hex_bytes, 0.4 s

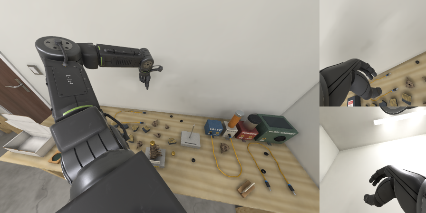R 343 386 -144, 79 -7 61, 25 -87 -42, 30, tips 13 18 104, 20 61 105, 5 60 105, -9 33 56, -18 32 50. L -79 369 579, -5 98 -18, 15 -17 -97, 28, tips 13 -19 105, 20 -60 105, 5 -60 105, -8 -34 56, -18 -33 50. Base. Head 51 43. Camera 1590, 0 68 73, 100 0 0

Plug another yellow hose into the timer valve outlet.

8047FE803800800800A128008008008008008008008008008008008008008008007665FCCAF82A8187CAA56800800800800800800800800800800800800800800800800800800800800
